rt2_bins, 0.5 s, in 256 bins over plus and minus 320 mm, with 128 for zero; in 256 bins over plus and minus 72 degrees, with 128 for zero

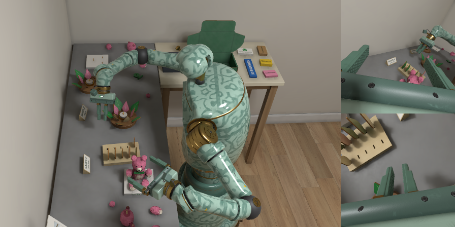R 552 -7 112, 0 52 -86, 99 -10 -6, 18. L 329 424 291, 80 -59 -8, -59 -81 5, 110. Base. Camera 276 1243 1363, -3 -72 -69, -100 -3 7

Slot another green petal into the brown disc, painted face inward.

0 113 177 128 130 123 153 213 128 128 128 128 128 128 0 128 128 128
